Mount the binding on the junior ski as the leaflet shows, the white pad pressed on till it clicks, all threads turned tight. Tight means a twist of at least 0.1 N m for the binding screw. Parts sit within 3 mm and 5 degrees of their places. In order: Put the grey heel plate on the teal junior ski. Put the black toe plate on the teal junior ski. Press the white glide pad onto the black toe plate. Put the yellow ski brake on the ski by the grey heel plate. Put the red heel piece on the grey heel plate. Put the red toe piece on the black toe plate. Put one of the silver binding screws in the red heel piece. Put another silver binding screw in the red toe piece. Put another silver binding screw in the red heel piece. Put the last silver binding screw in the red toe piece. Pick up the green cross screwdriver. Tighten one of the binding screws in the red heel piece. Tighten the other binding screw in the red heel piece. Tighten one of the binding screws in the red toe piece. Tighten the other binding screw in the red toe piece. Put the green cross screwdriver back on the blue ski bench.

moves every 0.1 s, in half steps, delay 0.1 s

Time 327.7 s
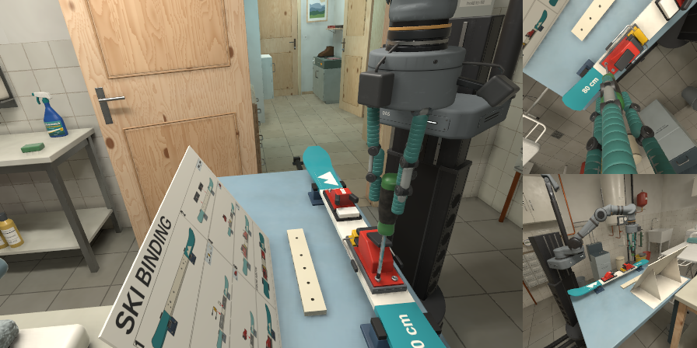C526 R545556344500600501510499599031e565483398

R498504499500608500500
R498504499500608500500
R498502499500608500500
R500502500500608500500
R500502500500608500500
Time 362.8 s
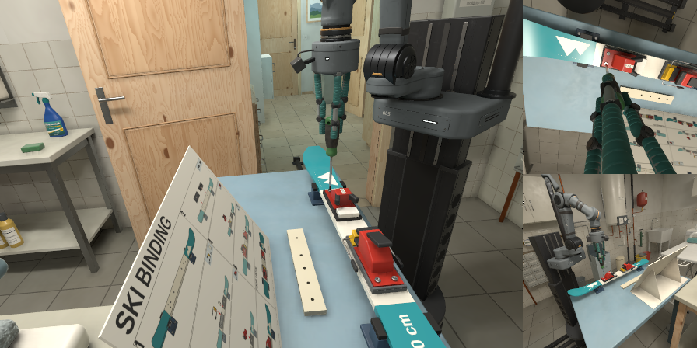C526 R539557423500600501587501450031e579454454

R498498499
R498494499498492499500
R498494499498452499500e490500515
R501496498498410499500
R500500500498390499500
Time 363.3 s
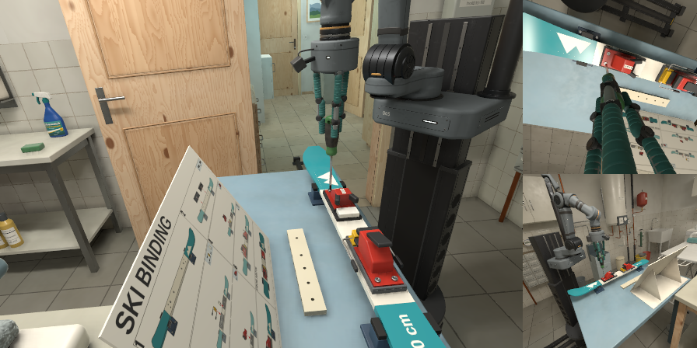C526 R539556422500600501596500472031e577454456

R501500498498386499500
R501500498498386499500
R501500498498386499500
R503500500497386497500
R503498500498386499500
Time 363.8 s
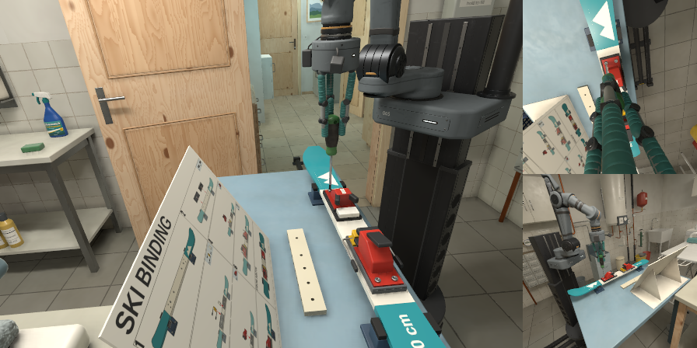C526 R539556422500600501570499571031e574454460

R502498501498386499500
R502500501498388499500
R502500501498388499500
R502500501498386499500
R502500501500386497500
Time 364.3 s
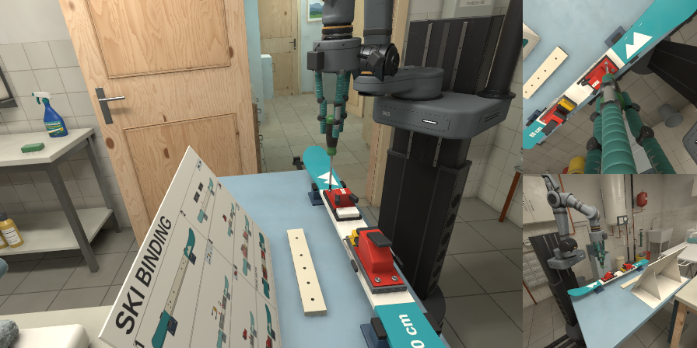C526 R540556422500600500483500598031e572454463

R500500503498386499500
R500500503498386499500
R500500503500386500500
R499500502500386500500
R499500502498386499500
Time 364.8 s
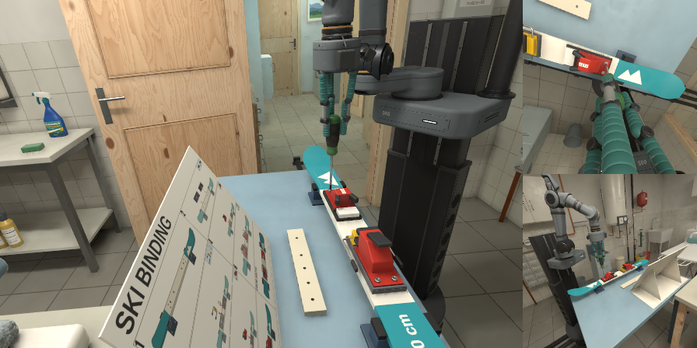C526 R540556423500600500405500532031e570455465

R499498502498386499500
R497498503500386500500
R499500502500386500500
R498502499498394499500
R497504500500434500500
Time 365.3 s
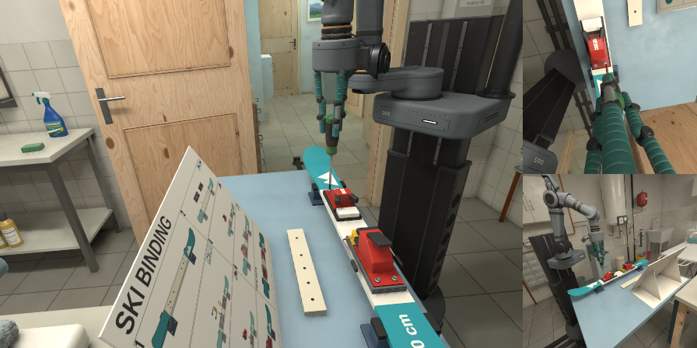C526 R539556423500600500427500432031e568455467

R499506502500484500500
R502506501500544500500
R501504498502590501500
R501502498502612501500
R501504498500616500500
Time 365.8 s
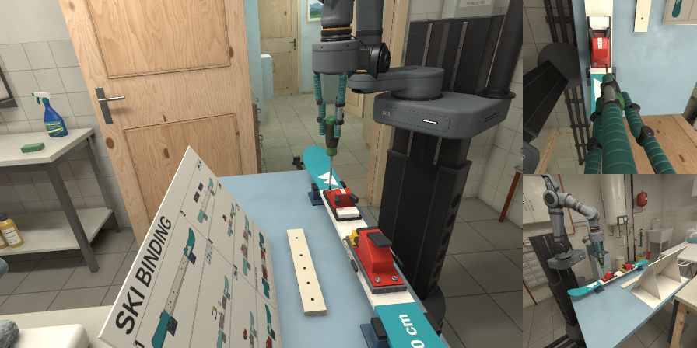C526 R540557423500600501418500443031e568455466

R501504498500616500500
R501504498500616500500e501500496
R501502496502616501500
R500502497500616500500
R500502497500616500500
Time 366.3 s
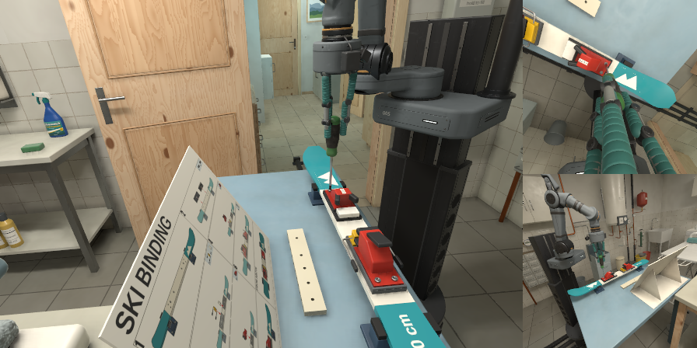C526 R540557423500600501407500536031e569455465

R500502497499616502500
R500502497499616502500
R500502497500614500500
R500502497500614500500
R498502499500614500500
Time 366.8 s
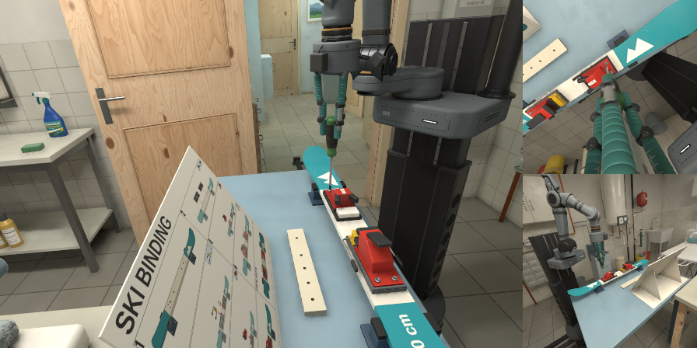C526 R539557422500600501487499599031e571455462

R498502499499616502500
R498502499499616502500e508500491
R498502499502614501500
R498502499500614500500
R500502500499614502500
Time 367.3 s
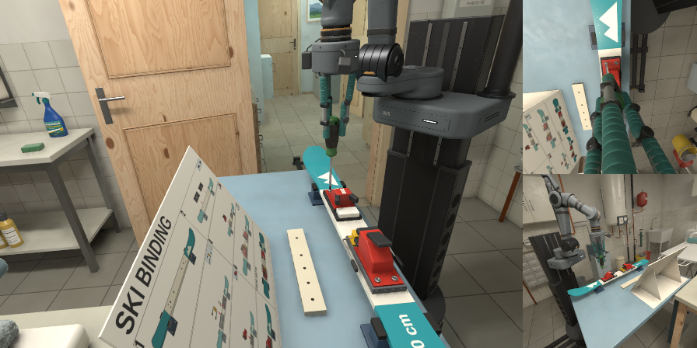C526 R539557422501600501587499550031e575454458

R500502500500614503500
R498502499500614500500
R498502499500606500500
R500502500500566500500
R500502500499524502500
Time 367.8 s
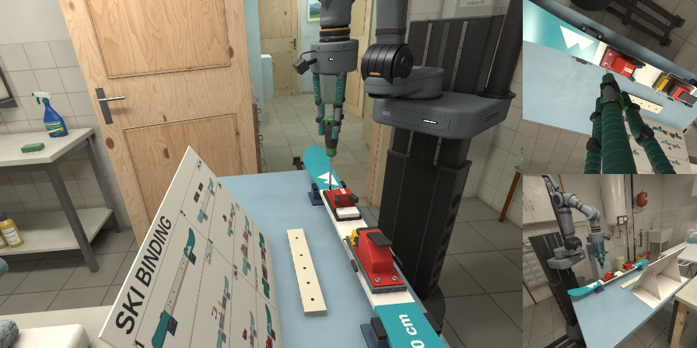C526 R539557423501600501588500453031e578454454

hold
hold
R498498499
R498494499500490500500
R500494497500452500500e490500515
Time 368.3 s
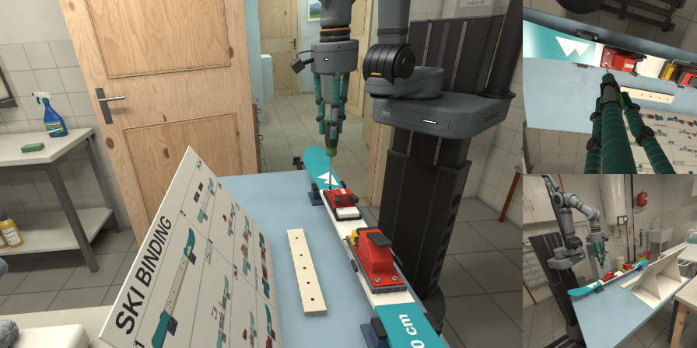C526 R539557423500600501587500450031e578454454

R501496498497410500500
R500498500498388499500
R501500498498386499500
R503500497498386499500
R503500500500386497500
